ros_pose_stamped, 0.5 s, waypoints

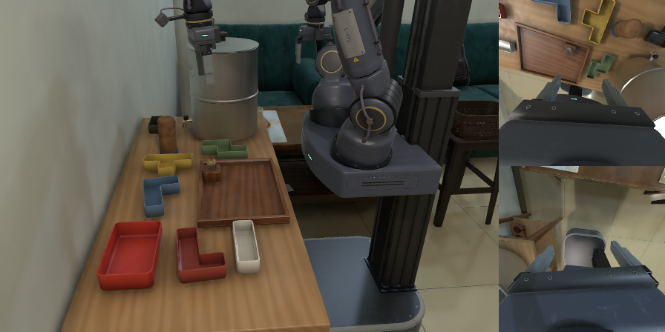R 73 -443 181, 0 0 -100, -98 -21 0, 110. L 467 95 274, -7 -1 -100, 21 -98 0, 80. Base. Camera 438 1136 556, -7 -88 -46, -100 8 0
right_pose: {position: {x: 0.0727, y: -0.4430, z: 0.1811}, orientation: {x: -0.778, y: 0.628, z: 0.001, w: 0.002}}
right_gripper: {position: 0.1100}
left_pose: {position: {x: 0.4674, y: 0.0948, z: 0.2737}, orientation: {x: 0.994, y: 0.107, z: -0.037, w: 0.003}}
left_gripper: {position: 0.0801}
base: {forward: 0.0000, left: 0.0000, turn_left: 0.000}

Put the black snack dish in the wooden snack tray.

right_pose: {position: {x: 0.0730, y: -0.4429, z: 0.1814}, orientation: {x: -0.778, y: 0.628, z: 0.001, w: 0.002}}
left_pose: {position: {x: 0.5509, y: 0.0081, z: 0.2037}, orientation: {x: 0.927, y: 0.356, z: -0.110, w: 0.042}}
left_gripper: {position: 0.0217}
